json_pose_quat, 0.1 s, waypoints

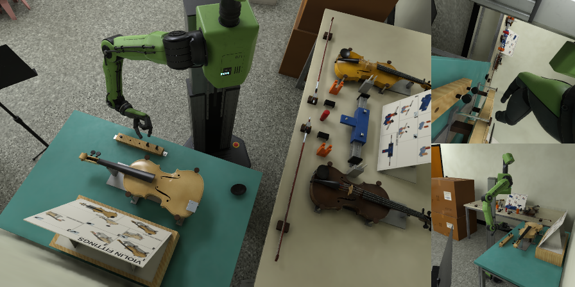R 97 -377 133, 96 0 -27, 4 99 15, 12, tips 15 28 124, 15 65 126, 6 44 74, -10 40 66. Base. Camera 774 -237 1289, -43 13 -89, 23 97 3
{"arm": {"position": [0.097, -0.377, 0.133], "rotation": [0.601, 0.063, 0.795, 0.047], "gripper": 0.012, "thumb": [0.015, 0.028, 0.124], "index": [0.015, 0.065, 0.126], "middle": [0.006, 0.044, 0.074], "ring": [-0.010, 0.040, 0.066]}, "base": [0.000, 0.000, 0.000]}

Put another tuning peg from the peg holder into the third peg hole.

{"arm": {"position": [0.094, -0.377, 0.134], "rotation": [0.601, 0.062, 0.795, 0.046], "index": [0.015, 0.064, 0.125], "ring": [-0.010, 0.040, 0.065]}, "base": [-0.001, 0.000, 0.000]}
